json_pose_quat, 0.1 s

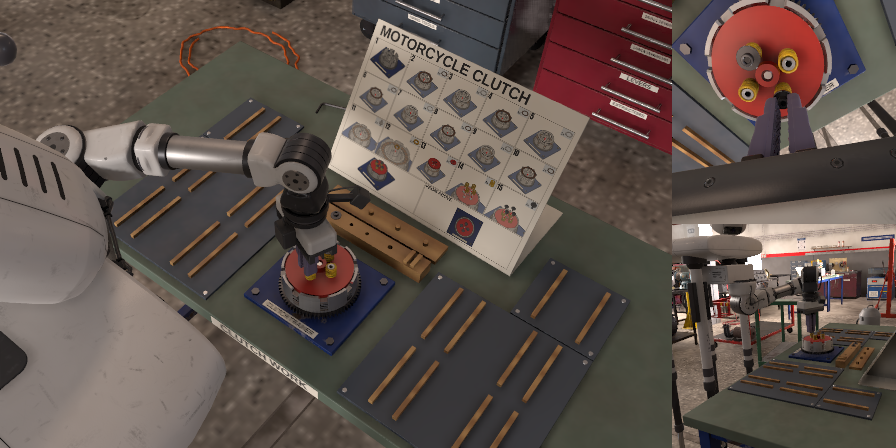R 570 0 98, 0 0 -100, -39 -92 0, 9. Base. Camera 34 -474 1026, 51 40 -76, 62 -79 0
{"arm": {"position": [0.570, 0.000, 0.098], "rotation": [0.001, 0.980, -0.199, -0.001], "gripper": 0.009}, "base": [0.000, 0.000, 0.000]}

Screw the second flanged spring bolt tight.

{"arm": {"position": [0.574, -0.002, 0.087], "rotation": [0.005, 0.974, -0.228, 0.000], "gripper": 0.000}}
